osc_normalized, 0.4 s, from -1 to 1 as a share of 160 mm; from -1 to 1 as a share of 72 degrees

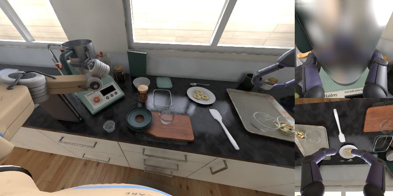R 484 -322 342, 17 0 -98, 0 100 0, 34, tips 0 -26 130, 0 25 130. L 582 534 311, 55 82 -15, 83 -55 0, 126, tips 0 76 145, 0 -75 146. Base. Head 14 43. Camera 100 23 559, 70 18 -69, 25 -97 0

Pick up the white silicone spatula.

[-0.056, -0.105, -0.423, -0.005, 0.036, 0.054, 0.45, 0.000, 0.000, 0.000, 0.000, 0.000, 0.000, 0.000, 0.000, 0.000, 0.000, 0.000, 0.000, -0.91, 0.000, 0.000, 0.000, 0.000, 0.000, 0.000, 0.000, 0.000, 0.000, 0.000, 0.000]
